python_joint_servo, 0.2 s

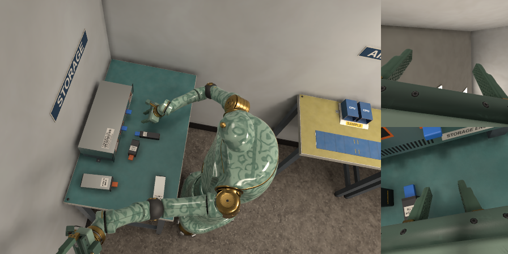R joints 31 45 -41 110 47 -82 69, 531 -266 68, 62 1 -79, 2 -100 1, 48. L joints 82 10 21 76 86 35 83, 555 587 707, 26 80 55, -32 60 -73, 110. Torso joints 357. Base. Camera 331 559 1654, -4 -46 -89, -98 -15 13
right.servo_j([0.536, 0.781, -0.708, 1.925, 0.822, -1.438, 1.198])
right.gripper.move(0.048)
left.servo_j([1.426, 0.178, 0.369, 1.323, 1.496, 0.607, 1.452])
left.gripper.move(0.110)
torso.move(0.357)
base.move(0.000, 0.000, 0.000)

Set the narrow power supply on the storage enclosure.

right.servo_j([0.536, 0.781, -0.708, 1.923, 0.821, -1.436, 1.197])
left.servo_j([1.251, 0.366, 0.174, 1.476, 1.563, 0.299, 1.118])
